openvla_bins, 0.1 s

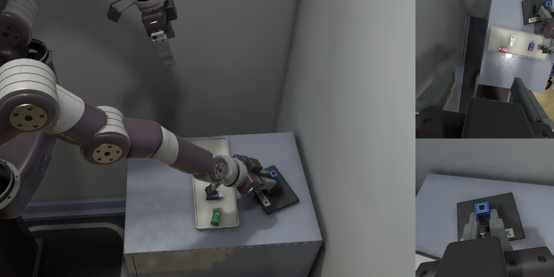R 154 108 1164, 68 19 71, 42 69 -59, 19. L -94 -221 1082, 24 62 75, 7 76 -65, 94. Base. Camera 1006, 1 -66 -75

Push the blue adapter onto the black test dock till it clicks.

128 128 128 128 128 128 0 128 128 128 128 128 128 255 128 128 128
